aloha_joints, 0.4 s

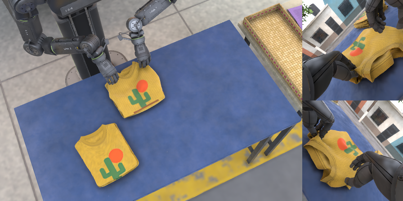R joints -8 12 -45 125 -19 -78 32, 338 -12 841, 3 0 -100, 98 22 3, 30, tips 12 18 104, 17 60 105, 3 61 105, -11 62 102, -23 63 91. L joints 36 56 -95 131 -14 -67 88, 344 140 824, 14 -3 -99, -97 20 -14, 0, tips 12 -33 105, 19 -42 106, 4 -42 106, -11 -38 102, -23 -40 92. Torso joints 781. Base. Camera 1172 -218 2268, -40 19 -90, 50 87 -4
[0.631, 0.983, -1.662, 2.284, -0.249, -1.170, 1.541, 0.00, 0.012, -0.033, 0.105, 0.019, -0.042, 0.106, 0.004, -0.042, 0.106, -0.011, -0.038, 0.102, -0.023, -0.040, 0.092, -0.147, 0.202, -0.784, 2.186, -0.332, -1.367, 0.565, 0.37, 0.012, 0.018, 0.104, 0.017, 0.060, 0.105, 0.003, 0.061, 0.105, -0.011, 0.062, 0.102, -0.023, 0.063, 0.091, 0.781, 0.000, 0.000, 0.000]

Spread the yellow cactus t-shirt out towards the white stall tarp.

[0.631, 0.983, -1.662, 2.284, -0.248, -1.170, 1.541, 0.00, 0.020, -0.076, 0.075, 0.014, -0.015, 0.090, 0.004, -0.029, 0.097, -0.011, -0.039, 0.102, -0.023, -0.040, 0.092, -0.225, 0.230, -0.810, 2.188, -0.417, -1.272, 0.612, 0.40, 0.012, 0.017, 0.104, 0.017, 0.061, 0.105, 0.003, 0.062, 0.105, -0.011, 0.062, 0.102, -0.023, 0.064, 0.091, 0.781, 0.000, 0.000, 0.000]
